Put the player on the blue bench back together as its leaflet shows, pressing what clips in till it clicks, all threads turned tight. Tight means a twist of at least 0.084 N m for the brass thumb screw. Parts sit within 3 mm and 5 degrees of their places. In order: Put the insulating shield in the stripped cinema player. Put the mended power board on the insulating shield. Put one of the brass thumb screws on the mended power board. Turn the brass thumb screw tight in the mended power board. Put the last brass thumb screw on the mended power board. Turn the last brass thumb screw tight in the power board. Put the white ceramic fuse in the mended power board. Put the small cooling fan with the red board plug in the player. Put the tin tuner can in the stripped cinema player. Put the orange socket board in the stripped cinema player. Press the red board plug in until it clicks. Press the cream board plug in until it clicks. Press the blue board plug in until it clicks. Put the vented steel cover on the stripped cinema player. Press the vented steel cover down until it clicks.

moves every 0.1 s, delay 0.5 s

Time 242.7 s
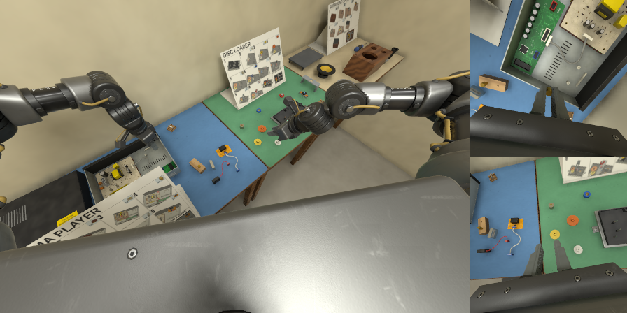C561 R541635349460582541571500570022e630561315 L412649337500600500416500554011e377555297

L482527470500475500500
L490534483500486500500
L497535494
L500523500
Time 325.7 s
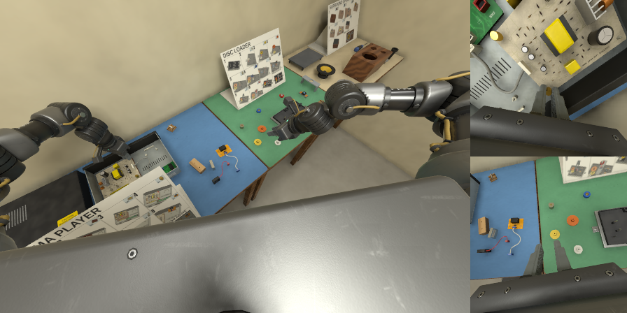C561 R541635349460582541571500570022e630561315 L373669337500600500407500537011e367575282

L502500500500556500500e501488504
L502500500500555500500
L502500500500557500500
L502500500500556500500
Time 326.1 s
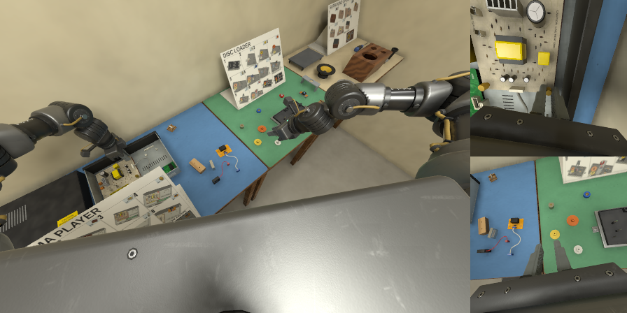C561 R541635349460582541571500570022e630561315 L373669337500600500461500592011e366571283

L502500499500556500500
L502500499500556500500e503488506
L501500499500555500500
L501500499500556500500
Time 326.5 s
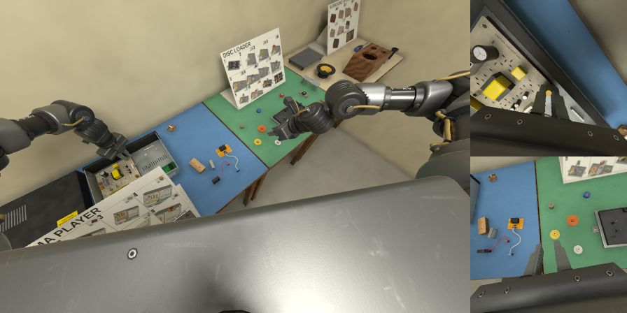C561 R541634349460582541571500570022e630561315 L373669337500600500540500592011e367566286

L501500499500556500500e501497502
L501500499500555500500e500500500
L501500499500556500500e500500500
L501500499500556500500e500501500
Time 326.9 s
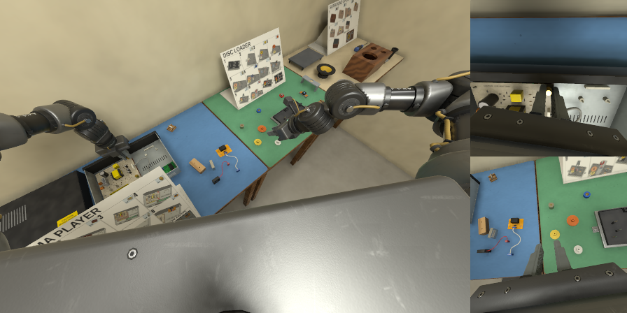C561 R541634349460582541571500570022e630561315 L373669337500600500594500534011e368562288

L500500499500555500500e499502498
L500500499500555500500
L500500499500556500500
L500500500500556500500
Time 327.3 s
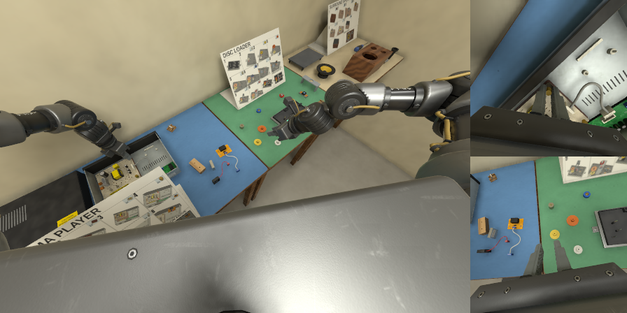C561 R541635349460582541571500570022e630561315 L373669337500600500585500447011e369560289

L500500500500556500500
L500500500500543500500
L500499500500522500500
hold
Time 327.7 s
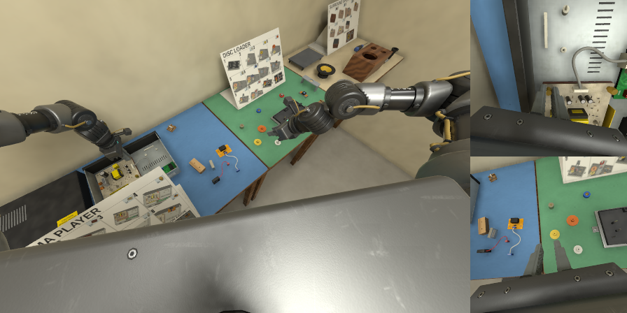C561 R541634349460582541571500570022e630561315 L373669337500600500531500405011e368560289

hold
hold
hold
hold
